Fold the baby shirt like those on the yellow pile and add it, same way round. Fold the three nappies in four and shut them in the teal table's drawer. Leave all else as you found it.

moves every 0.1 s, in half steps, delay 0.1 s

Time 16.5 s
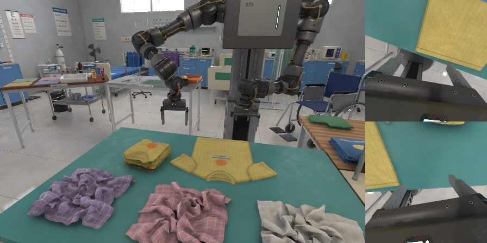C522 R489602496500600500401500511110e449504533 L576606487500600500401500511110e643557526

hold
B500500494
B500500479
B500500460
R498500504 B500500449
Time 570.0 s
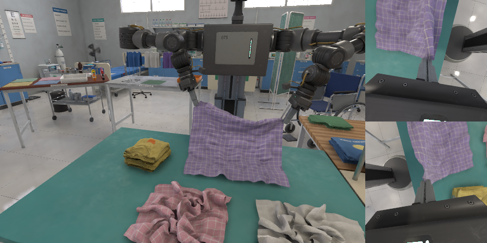C522 R517573485533593487473496404002e437498514 L612585459464593506526504596002e692498469

R514530556504500501500 L516532556505500497500
R510522541504500501500 L512522540503500497500
R506514523 L506514523
hold
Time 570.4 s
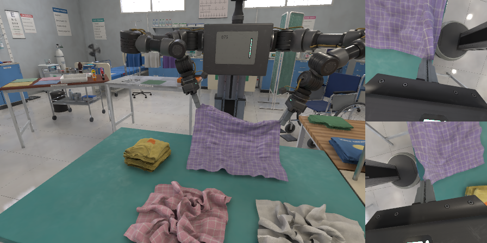C522 R520579497533594490473499404002e438502512 L615592470466594508526501596002e694502470

hold
hold
hold
hold
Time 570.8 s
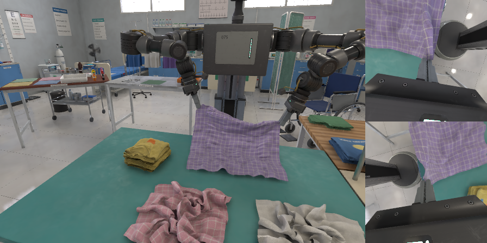C522 R520580498533594491473500404002e438503512 L615593472467594509527500596002e694502470

hold
hold
R503494512506498499500 L502496508508502498500
R506488523514498497500 L504492517514502497500
R509480535521496495500 L507486527519504495500
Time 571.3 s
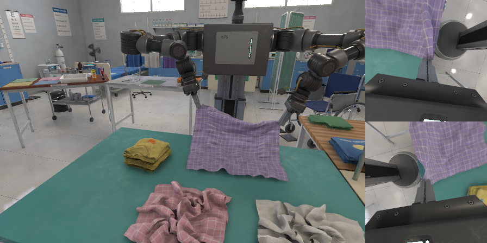C522 R520580498533594491473501404002e438502512 L615592472467594510527499596002e694502470

R510476539525496492500 L508486531523504494500
R512476540525496492500 L508486531525504494500
R511478536523496492500 L507486527523504494500
R509482529519496495500 L506488523519504495500
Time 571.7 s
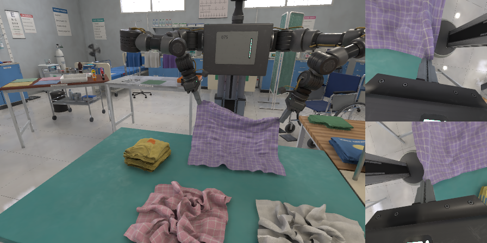C522 R522576505537593505476515404002e438500513 L617590477471593524529485595002e693501469

R505486519514496497500 L504492515514504497500
R500494502508498498500 L500498502507502496500
R494502483 L499502488
R488508460499500502500 L493504473498500499500
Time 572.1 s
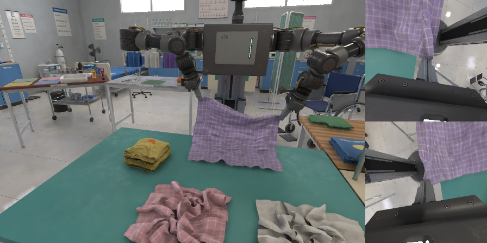C522 R523573509539591515478525406002e438499513 L617588480474591533530475592002e691500468

R484512444497500505500 L488506462496500499500
R483512434495500505500 L486508454493500498500
R483512434495502505500e513494486 L488510454493500498500e474494486
R483512442495502505500e509492487 L490508459493500498500
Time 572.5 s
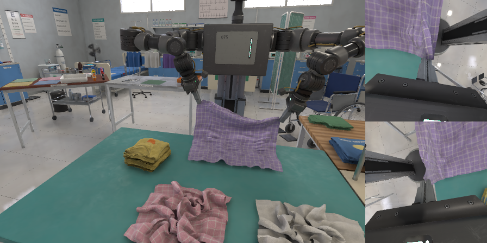C522 R521575500537592514478523405002e439500511 L616589474475592531530477593002e688500466

R487510456 L492506469
R491504473 L496502483
hold
L500500500498498500500
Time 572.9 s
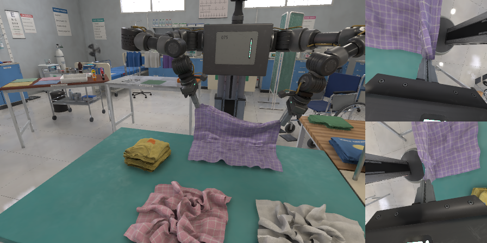C522 R518577491535593512477521405002e440499510 L614591467476593528530479593002e684499464

hold
hold
hold
R500502498 L500500498
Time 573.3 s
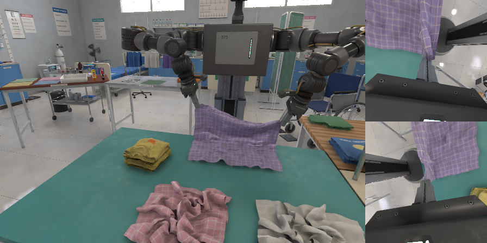C522 R518577491535593511477521405002e440499510 L614591467475593527529480594002e684499464

R497504488 L498502492501500498500
R494506475502500501500 L496504485503502497500
R487510458504498501500 L493508473503502497500
R484514446506498500500 L489510466505502497500
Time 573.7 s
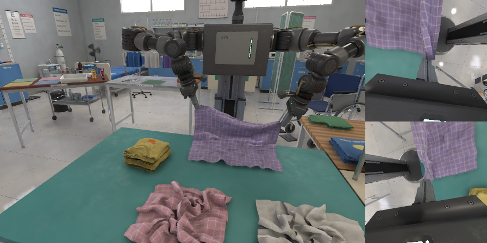C522 R517577488535593512477521405002e441499509 L614591466477593529529479593002e683499463

R482520439506498500500 L488514462
R482522437507500502500 L488514462505500495500
R482526439507500502500 L490516461505500495500
R485526440507500502500 L490516461505502495500
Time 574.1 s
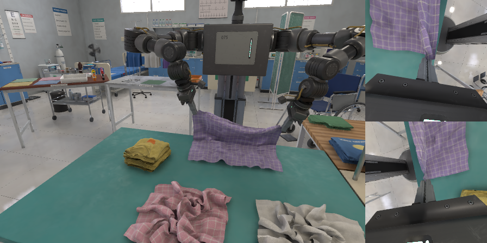C522 R514581476534592517478525406002e445500505 L611594459479593532529475592002e677500460

R486530444505498503500 L491520465505502495500
R485532448505498503500 L490520468503502495500
R485538450505498503500 L490524470503502495500
R486542452507500502500 L493526471505502495500
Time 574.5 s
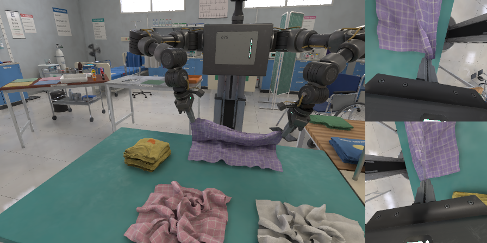C522 R511587466533592521478529407002e452502499 L610597452482592535530471591002e669502457

R488546454507498502500e555512463 L493530471505500495500
R489548455507498502500 L493530471505500495500
R489550457505498503500 L493532473503502495500
R489552466505500503500 L494534477502502493500
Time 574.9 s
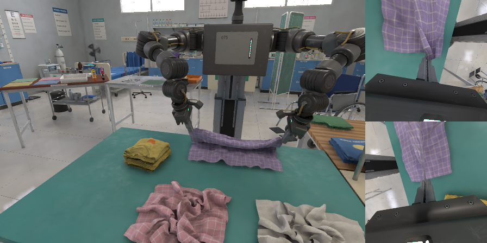C522 R509595457532591525479533408002e461505492 L608603447486592538529467590002e660505455

R490554470503500505500 L493536481
R491556473503500505500 L494538483500500494500
R494562475503498505500 L496542485501502496500
R494566477505498503500 L496544483502502493500
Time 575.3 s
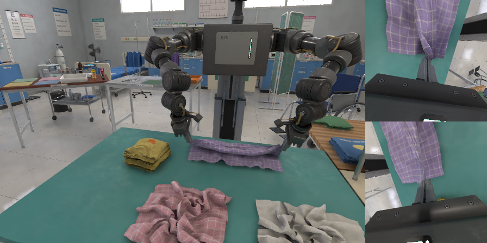C522 R507605452529591528478535409002e472511487 L607610443489592539529465589002e652509453

R495566479505498503500 L498546484
R493560481503500503500 L497542486501500496500
R497548486501500504500 L498534490501500496500
R498534490501500504500 L497524495
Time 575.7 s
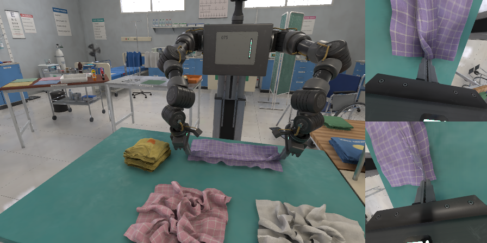C522 R506617448527591531478537410002e487521483 L606618440492591540528463589002e643516453

L500514498
L500506500
R500500500
hold
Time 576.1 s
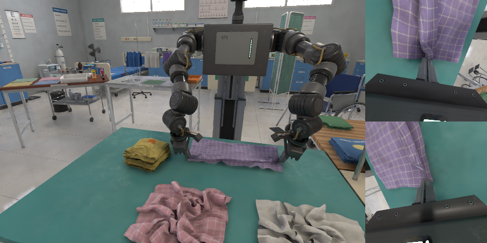C522 R506621447526591531478537410002e494525483 L606621439493591540528463589002e639518454

hold
L500500500500500500510
L500500500498500500507
L500500498498500500513
L500498498496500501500
L499496496494500501513
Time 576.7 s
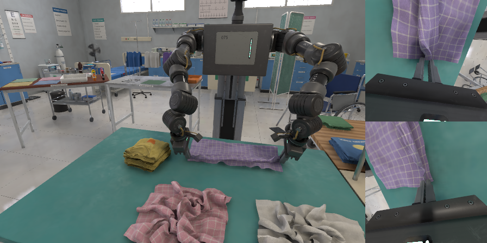C522 R506621447526591531478537410002e494525483 L606621439493591540528463589011e640518454

L500496494491500504500e527484499
L502494491490498509509
L505490488487496514500
L507486488486496516500
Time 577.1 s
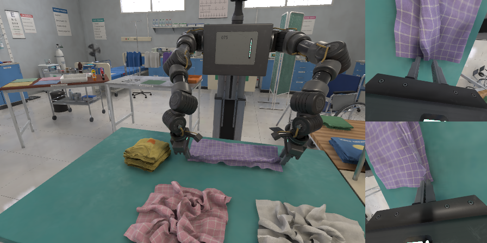C522 R506621447526591531478537410002e494525483 L606620438491593535529469591030e644516453

L509480485484496517500
L511474485482496517504
L510468483479496516500
L513466484479496514500
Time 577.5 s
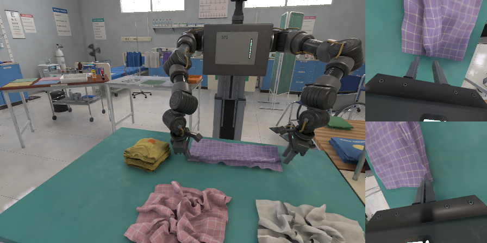C522 R506621447526591531478537410002e494525483 L608617436480595525529481594034e657513455

L511468487483496513500
L508474490486498510500
L505484495491498506500
hold
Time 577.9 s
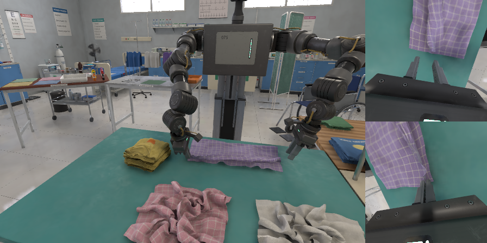C522 R506621447526591531478537410002e494525483 L610611433472595513528495596034e669510458

hold
hold
hold
L495502512501500496493
L489502523499500490481
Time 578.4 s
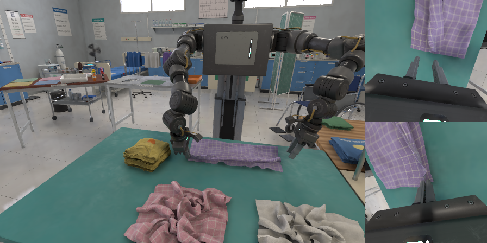C522 R506621447526591531478537410002e494525483 L610610433471595511527497596034e671510458

L484502533498502486500
L481502540496502483486
L480506542497502480500
R500500500 L478508543497500480495
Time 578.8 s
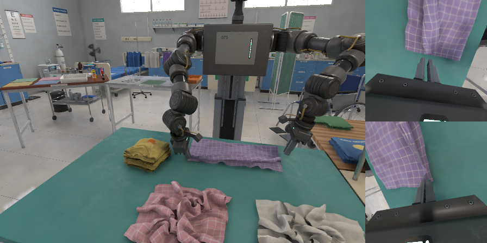C522 R506621447526591531478537410002e494525483 L607611438478597511527496596004e667509457

L478510535499500482500
L482510527500500484500
L484516519501502487500e452502490
L485524512501502489500
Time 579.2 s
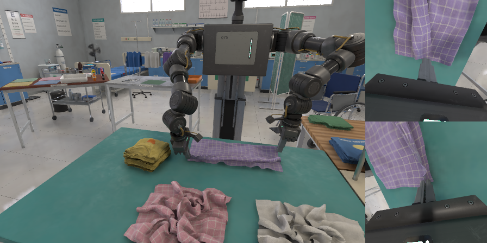C522 R506621447526591531478537410002e494525483 L604612445490599509527494596000e659509455

L487534507501500489500
L489538505501500489500
L493536504
L494528501501500496500
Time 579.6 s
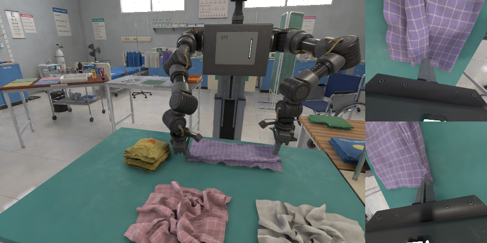C522 R506621447526591531478537410002e494525483 L601618447497599510527491596000e650512453

L495516497501500498500
L495508489503500497500
L494500477
L494500469504500499500
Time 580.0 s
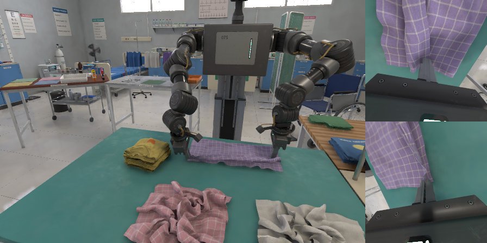C522 R506621447526591531478537410002e494525483 L600622446500599512527489596000e646515453

L493500465
L494500462504500499500
L493500467
L496500468504500499500
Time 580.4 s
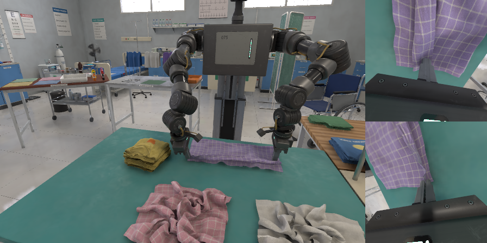C522 R506621447526591531478537410002e494525483 L599622440500599514527486595000e642516453

L496500470504500499500
L496500468504500499500
L494500469
L494500469502500500500
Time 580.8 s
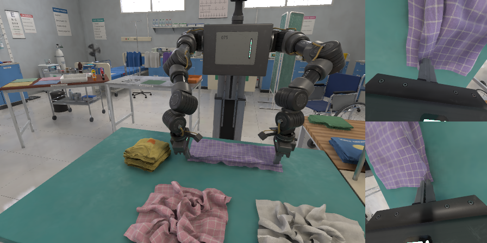C522 R506621447526591531478537410002e494525483 L598622434501599517526484595000e637516453

L494500469
L494498469
L493498467
L493498467
